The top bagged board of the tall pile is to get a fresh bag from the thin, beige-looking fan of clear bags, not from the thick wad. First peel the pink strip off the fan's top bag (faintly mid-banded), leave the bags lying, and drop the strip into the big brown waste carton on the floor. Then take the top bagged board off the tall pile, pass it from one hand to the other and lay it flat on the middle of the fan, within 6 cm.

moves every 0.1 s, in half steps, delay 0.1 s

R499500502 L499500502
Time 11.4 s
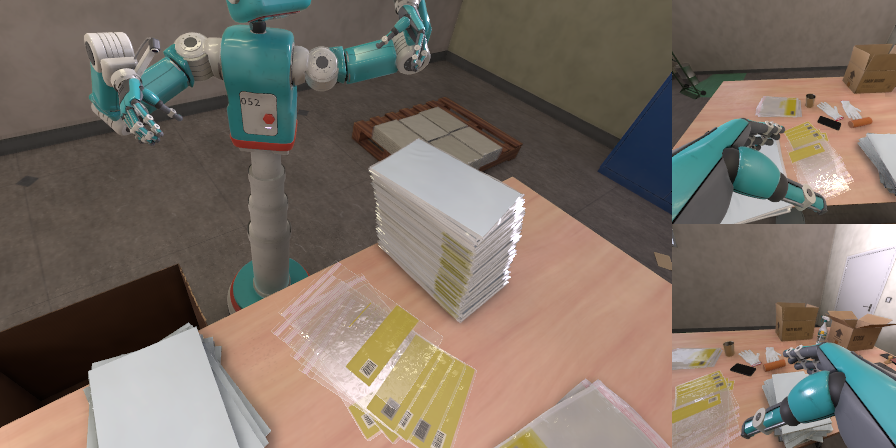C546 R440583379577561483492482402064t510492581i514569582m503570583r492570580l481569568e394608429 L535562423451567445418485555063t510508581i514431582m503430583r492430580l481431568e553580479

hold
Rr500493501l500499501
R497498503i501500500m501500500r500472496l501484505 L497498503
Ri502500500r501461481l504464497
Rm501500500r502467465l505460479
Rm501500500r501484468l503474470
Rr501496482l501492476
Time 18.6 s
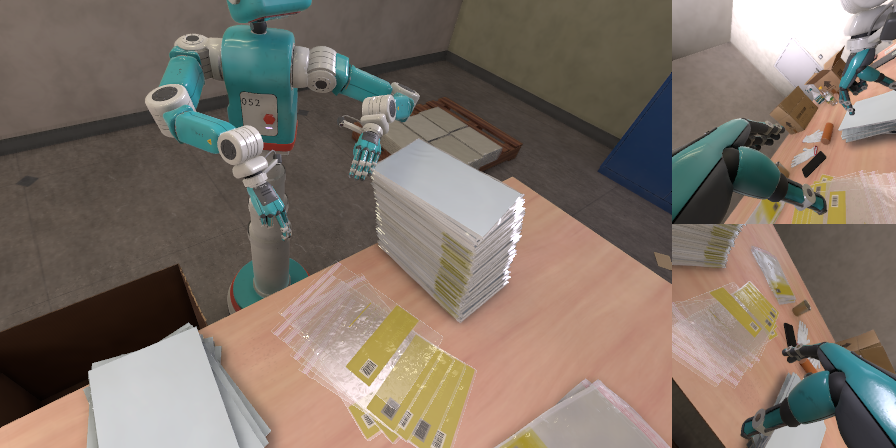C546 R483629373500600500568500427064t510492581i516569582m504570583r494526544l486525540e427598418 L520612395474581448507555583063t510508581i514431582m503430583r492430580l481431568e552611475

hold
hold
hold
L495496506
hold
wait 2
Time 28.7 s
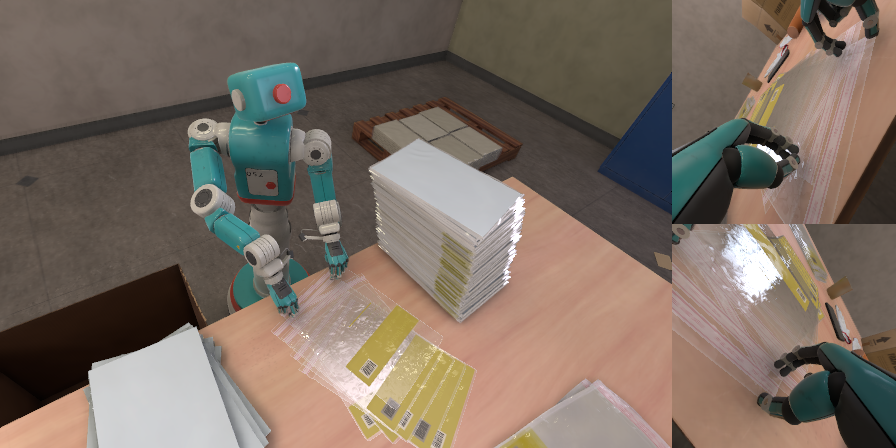C546 R490692365500600500569500428026t510513582i516549583m504548583r494526543l486526540e439659415 L517691389508597479466523591000t510472581i515464583m504463582r494474543l486475539e513697451

Lt499504501i500498500m500499501r500500501l500500501
Li501497501r500500501l500500501
R497500503e502490499 Lm500497502l500500501
R497502503 Lm500499501
R495504506
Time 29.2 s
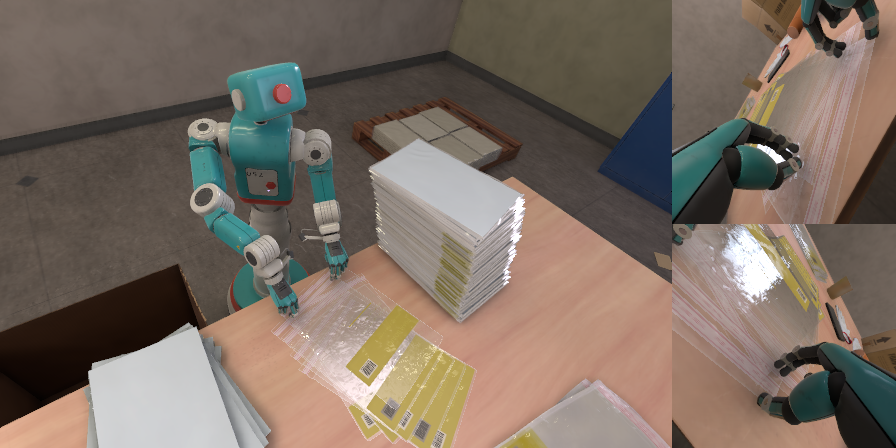C546 R490692364500600500569500428026t510513582i516549583m504548583r494526543l486526540e439658415 L517690389508597479466523591003t509475581i516462583m504463582r494474544l486475539e513697451

R497506505
R497506505
R497506505e504494499
R497504505e502492499
R497498505e504500501
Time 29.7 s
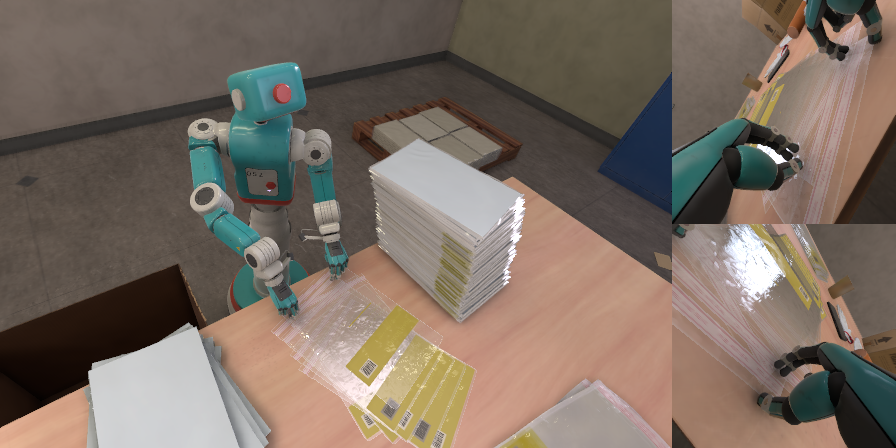C546 R490694365501600500569499428026t510513582i515549583m504548583r494526543l486526540e439658415 L517690389508597479466523591003t509476582i516462583m504463583r494474544l486475539e513697451

Rm500501500
hold
Ri500499500
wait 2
Rt500502500i500498500m500499500
R495498504t500506500i500494500m500495500
hold
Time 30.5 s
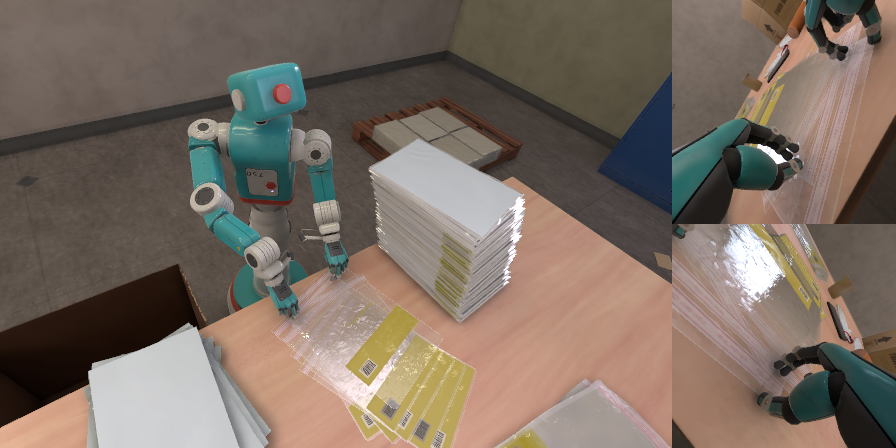C546 R490694365500600500569500428025t510514582i515548583m504548583r494526543l486526540e439658415 L517691389508597479466523591003t509476582i516462583m504463583r494474544l486475539e513697451

Rt500505500i500494500m500495500
Rt500505500i500494500m500495500
Rt500505500i500494500m500495500
Rt500505500i500494500m500495500
R497500505t500505500i500494500m500495500
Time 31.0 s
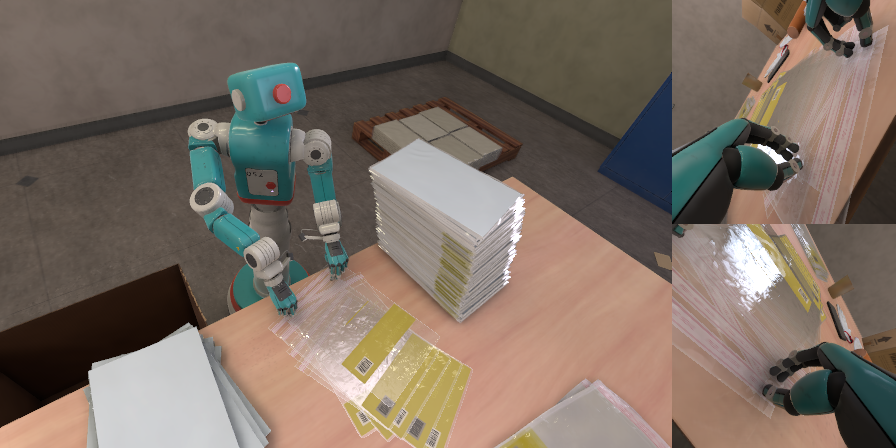C546 R490694365500600500569500428007t510522582i516538583m504540583r494526543l486526540e439658415 L517691389508597479466523591003t509476582i516462583m504463583r494474544l486475539e513697451

Rt500506500i500494499m500495500
Rt500506500i500493498m500495500
Rt500507499i500494498m500495500
R497502505t500507499m500495500
Rm500494500
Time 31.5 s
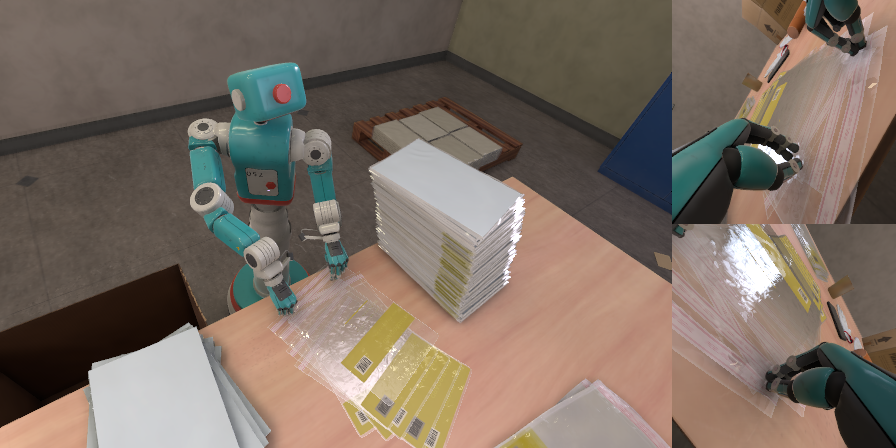C546 R490694365500600500569500428000t510528583i517531582m504533583r494526543l486526540e439658415 L517691389508597479466523591003t509476582i516462583m504463583r494474544l486475539e513697451

Rt501506498i498497499m500498499
Rt501512496i497495498m499497498l501500499
Rt501514495i496494497m499497497r500500498l501500498
hold
Rl500500498
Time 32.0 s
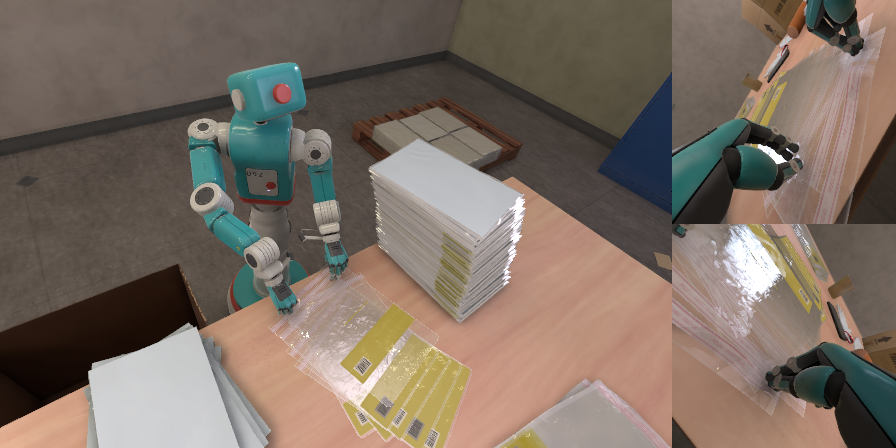C546 R490694365500600500569500428000t510531582i516531582m504531582r494526542l486526538e439658415 L517691389508597479466523591003t509476582i516462583m504463583r494474544l486475539e513697451

Ri498493497m500496498r500500498
Rl500500498
R497496505r500500498
R497494505
R497490503l500500499
R495484504r500501499
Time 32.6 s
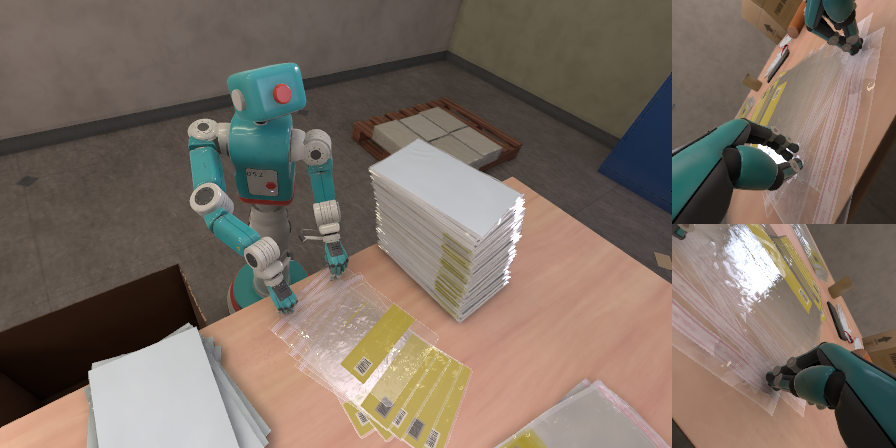C546 R490694365500600500569500428000t510531582i516531582m504531583r494526539l486526536e439658415 L517691389508597479466523591003t509476582i516462583m504463583r494474544l486475539e513697451

R495482506e500484494
R497484505l500501499e501482496
Rt500501500i500498499m500501500
R497496505t500499500i500501500r499500502l500500501
Rr500500503l500499503
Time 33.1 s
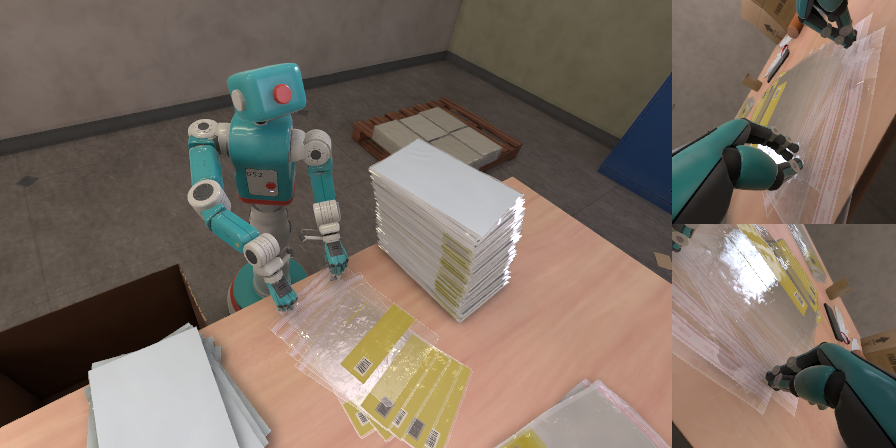C546 R490691365500600500569500428000t510531582i517532582m504531582r494527538l486527535e438655414 L517691389508597479466523591003t509476582i516462583m504463583r494474544l486475539e513697451

Rr500499504l500499503
Rl500499503
Ri499498499
Rt500505498i498496499m500498499
Rt500503499i499497499m500500499
Rt499497500i499502500m500505500r500500501
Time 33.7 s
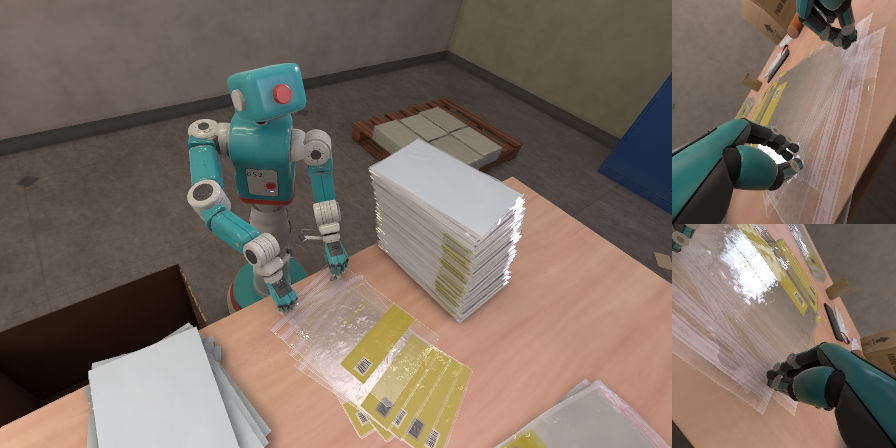C546 R490691365500600500569500428000t511531582i516534583m504531582r494526543l486526539e438655414 L517691389508597479466523591003t509476582i516462583m504463583r494474544l486475539e513697451

Rt500492500i501507501m500508501
R496500507498500499500i500506500m499508502e495494497
Rt500491500i501508500m500508501e493492498
R495500506498498499500t499495500i500504499m500504500
R495500506t499494500i500506499m500505499
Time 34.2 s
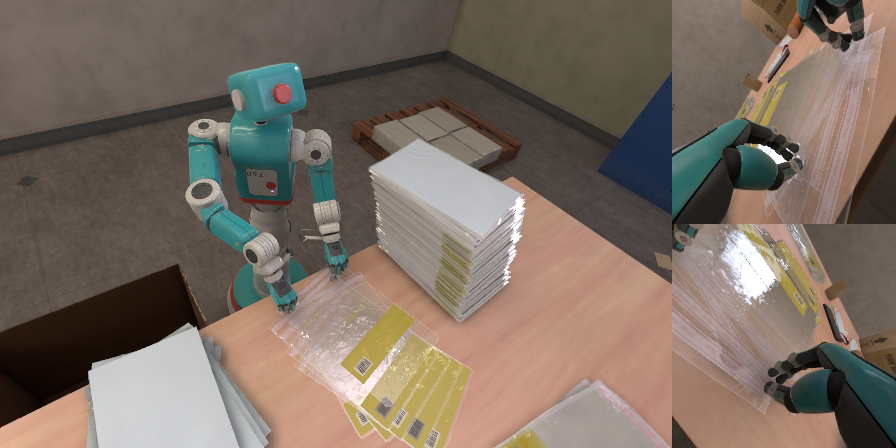C546 R490691365501600499569499428006t510523582i516538583m504539583r494526543l486526539e437654413 L517690389508597479466523591003t509476582i516462583m504463583r494474544l486475539e513697451

R496500507497498497500t500495500i499505500m500505500
R498502507t500495500i500505500m500505500
R497504505i500504500
R497506505t500498500
R495508506
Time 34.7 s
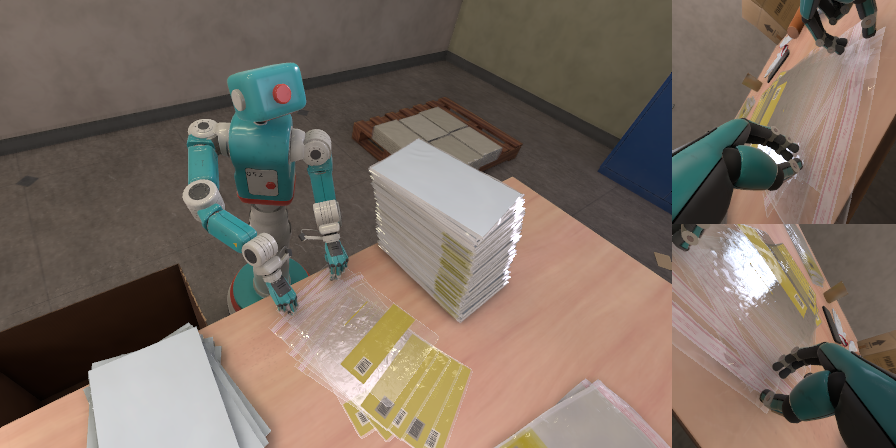C546 R490692365502600497570496429021t510516582i516546583m504546583r494526543l486526539e435655413 L517691389508597479466523591003t509476582i516462583m504463583r494474544l486475539e513697451

R495508506
R497506503
hold
hold
hold
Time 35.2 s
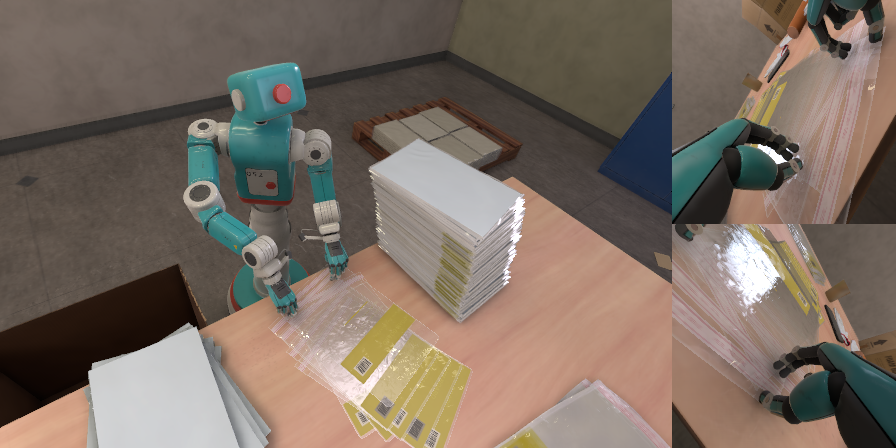C546 R490694365502600497570496429022t510515582i516547583m504547583r494526543l486526539e435656413 L517691389508597479466523591003t509476582i516462583m504463583r494474544l486475539e513697451

R497498505
R497500505
R497502505
R497502505
R497502505
R497504503
hold
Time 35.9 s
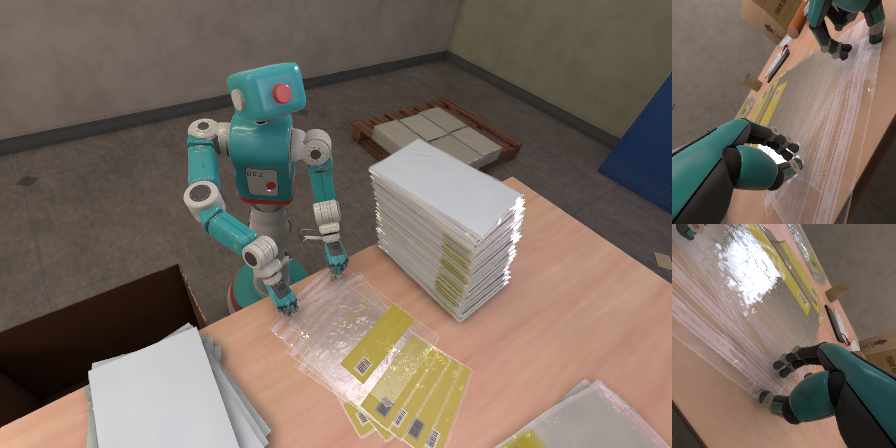C546 R490694365502600497570496429022t510515582i516547583m504547583r494526543l486526539e435656414 L517691389508597479466523591003t509476582i516462583m504463583r494474544l486475539e513697451

R497502503
hold
Rt500499500
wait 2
Rt500499501
hold
R497502505502500501500i499499500
R497504505503500503500
Ri500499500
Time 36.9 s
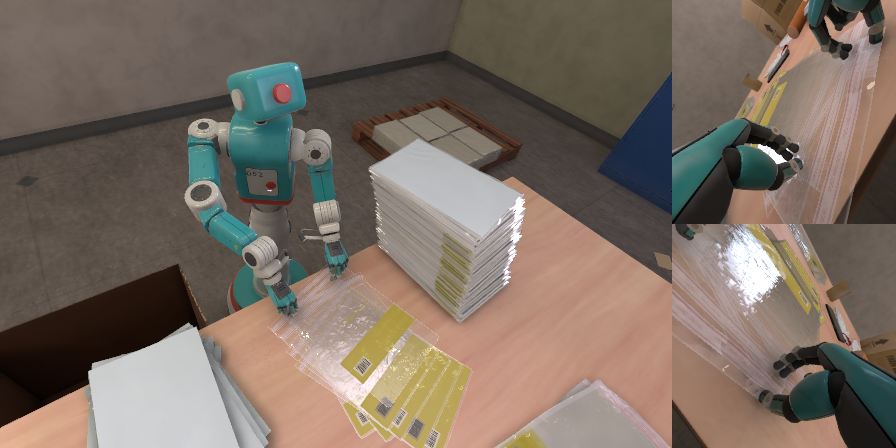C546 R490694365502600499570498429022t510516582i515547583m504547583r494526543l486526539e436656414 L517691389508597479466523591003t509476582i516462583m504463583r494474544l486475539e513697451

R499502502i501500500
Rt500498500m500501500
Rt500498500
hold
Ri500501500
Ri499501500
hold
R497502505502500501500
R497502505505500503500
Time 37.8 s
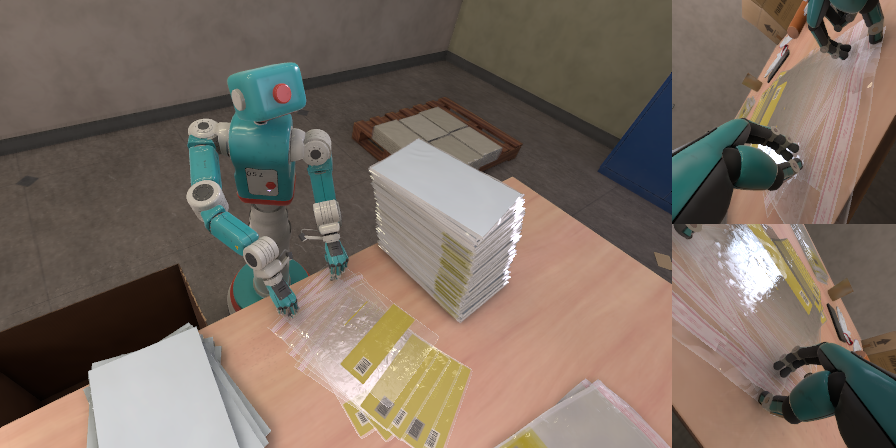C546 R490694365501600499570499429023t510514582i515547582m504547582r494526543l486526539e437656414 L517691389508597479466523591003t509476582i516462583m504463583r494474544l486475539e513697451

Ri500501501
R497504505t500505500i500497501m500496501
Rt500506500i500496501
R495504506t500506500i500495500m500495500
R495502506501500502500t500505500i500494500m500495500
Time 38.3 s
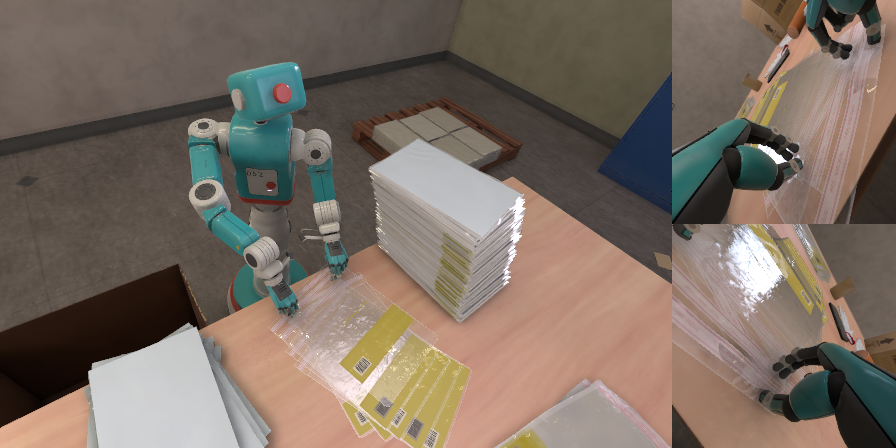C546 R490694365500600501570500429018t510517582i515544583m504545583r494526543l486526539e438655414 L517690389508597479466523591003t509476582i516462583m504463583r494474544l486475539e513697451

Rt500505500i500494500m500495500
R497504505t500506500i500495500m500495500
Rt500506500i500495500m500495500
R497502505t500507500i500494500m500495500
Rt500509499i500494499m500495500
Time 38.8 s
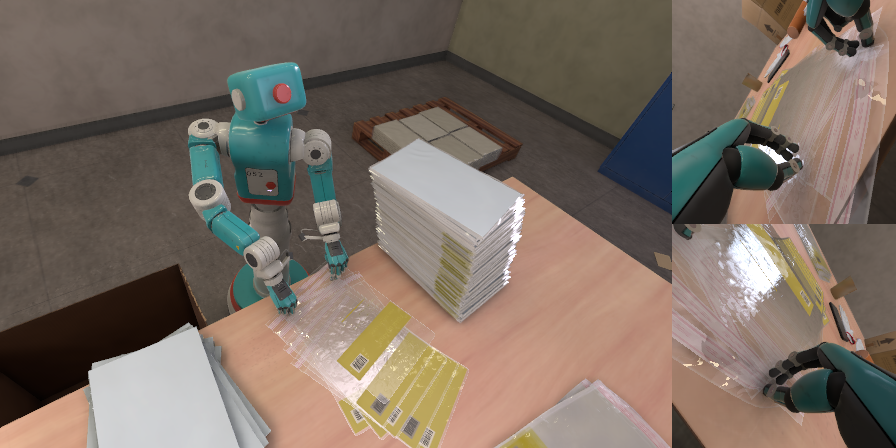C546 R490694365499600501570501429004t510523583i515537583m504537583r494526543l486526539e438655414 L517690389508597479466523591003t509476582i516462583m504463583r494474544l486475539e513697451

Rt500509499i500493498m500495500
Rt500508498m500494499
Rt500507498m500497499
Rt501513496i498497499m500496498
Rt502517494i498496498m500495497r500500498l501500498
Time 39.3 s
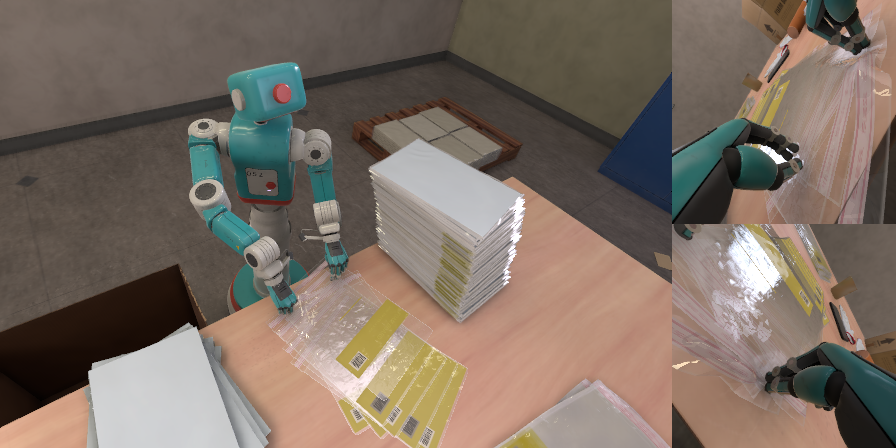C546 R490694365499600501570501429000t510526583i516530582m504532583r494526543l486526539e439655414 L517691389508597479466523591003t509476582i516462583m504463583r494474544l486475539e513697451

R497504505i498496498
Rt501515495
Rr500500498l500500498
hold
Ri497494498r500500498
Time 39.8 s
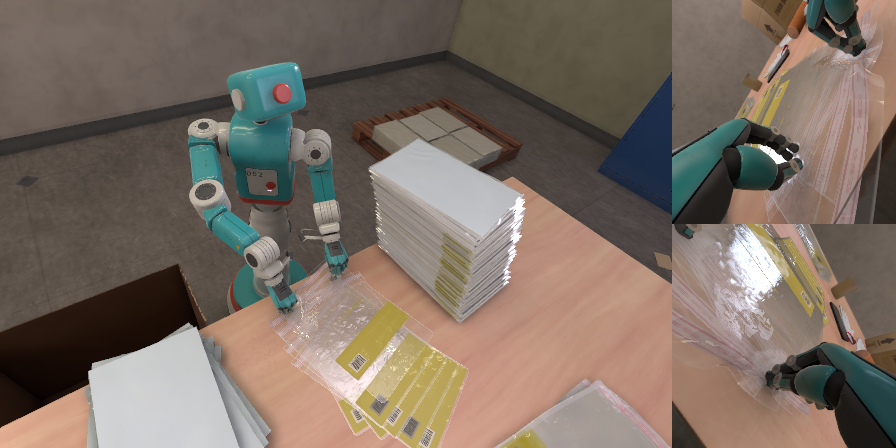C546 R490694365499600501570501429000t511531582i517531582m505531582r494526541l486526536e439655414 L517691389508597479466523591003t509476582i516462583m504463583r494474544l486475539e513697451

Rt500512495l500501499
hold
Rm498495498r500501499
R497498505l500501499
hold
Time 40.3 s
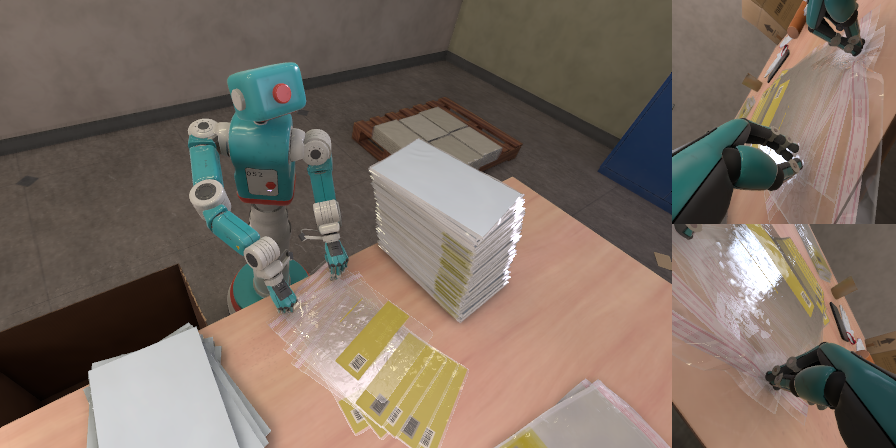C546 R490694365499600501570501429000t509533582i516531582m504531582r494527539l486527535e439655414 L517691389508597479466523591003t509476582i516462583m504463583r494474544l486475539e513697451

R497496503
R495490506r499501499
R495482506
R497482505
R497486505m501497498e504488499
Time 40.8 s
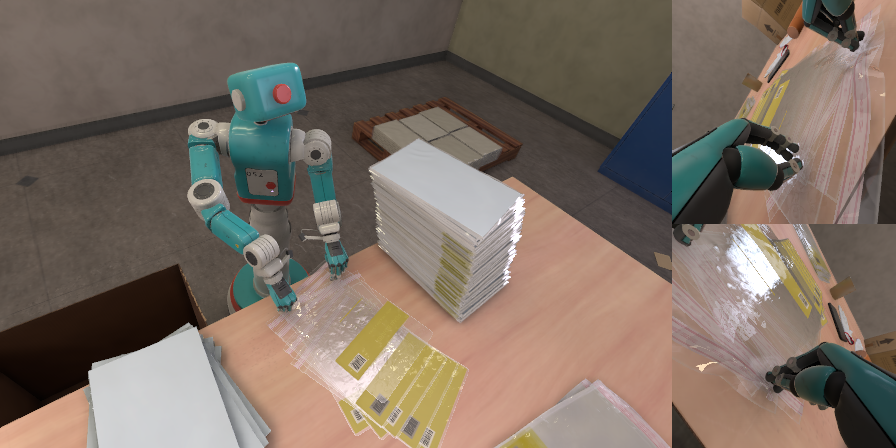C546 R490692365499600501570501429000t510534581i516531582m503530582r493528538l486527534e438654414 L517691389508597479466523591003t509476582i516462583m504463583r494474544l486475539e513697451

Re504490499
Rt500496501i499501500m501502500r500500502l500499502
Rr500499503l500499503
Rt499496501i499500500r500499504l500499503
Rt499498500l501499503
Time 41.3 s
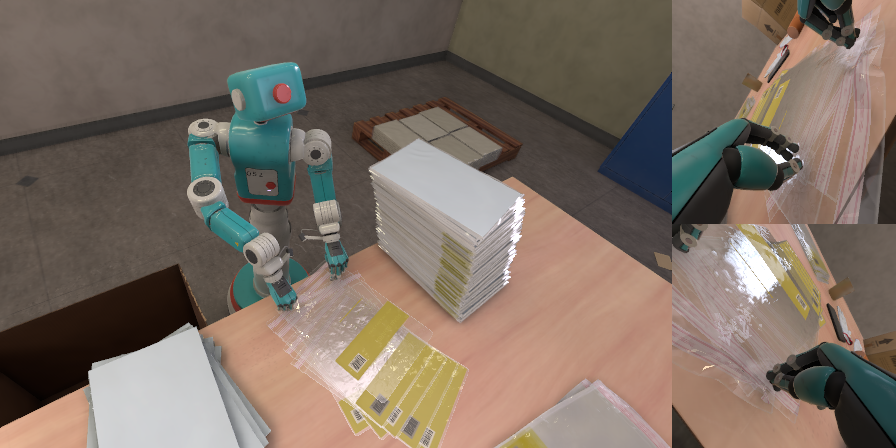C546 R490691365499600501570501429000t511534581i516533583m504531582r493527540l486526536e438653414 L517691389508597479466523591003t509476582i516462583m504463583r494474544l486475539e513697451

R497498505t499502499i499497499m500499499r500500501l501500501
Rr500500499l500500499
hold
Rt499501499i500497499 L499500502
Ri500498499r500500499 L499504502
L499506502
Rt498499500i499499500m500499500 L499506502
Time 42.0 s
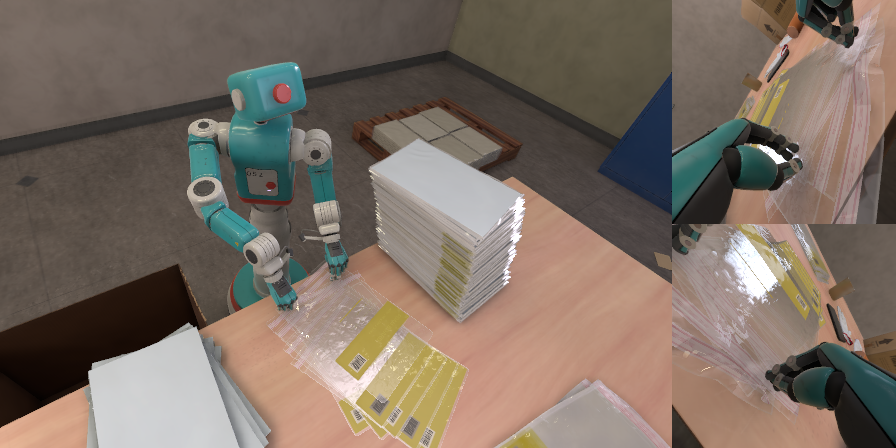C546 R490691365499600501570501429000t511534580i517532582m504531582r493527540l485526537e438653414 L517691389508597479466523591003t509476582i516462583m504463583r494474544l486475539e513697452

Rt498501499i499499500 L498506501
L498506501
Rt498499500 L499504502
Ri500499500r500500501 L499504502
Rl501500501 L499506502
